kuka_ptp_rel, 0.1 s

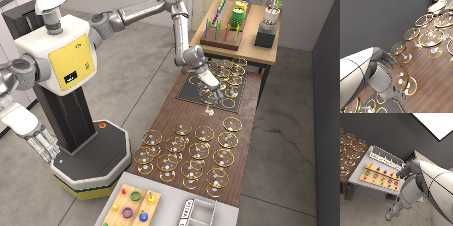R joints 74 108 -47 107 -79 76 -156, 495 -416 403, 0 0 -100, 100 0 0, 104, tips 9 -10 133, 25 112 135, 7 113 135, -11 113 131. L joints 94 73 -111 112 53 -41 78, 694 304 141, 1 0 -100, -100 5 -1, 77, tips 11 -4 134, 26 -96 135, 7 -100 135, -11 -44 63. Torso joints 588. Base. Camera 1093 -597 1043, -40 57 -72, 82 57 0

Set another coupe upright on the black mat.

L: PTP_REL {A1 -0.89, A2 2.42, A3 0.20, A4 0.49, A5 -0.67, A6 -0.51, A7 0.79}
L: GRIP(62.5)
